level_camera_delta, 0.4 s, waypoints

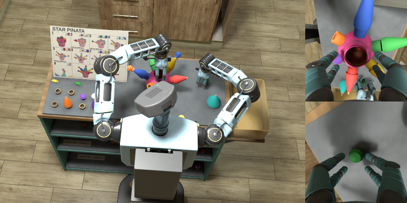R 357 1664 1189, 7 98 21, -35 22 -91, 45, tips 19 -33 131, 19 28 130, -19 30 131, -19 -30 131. L 99 1512 1119, 0 100 0, -2 0 100, 84, tips 19 50 131, 19 -50 131, -19 -50 131, -19 49 131. Base. Camera 2566, 3 85 52, 100 -4 0

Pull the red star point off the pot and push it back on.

R498483495500499501504t500500500i500504501m500503500r500497500 L500520500500500500501t500500500i500500500m500500500r500501500 B500500500
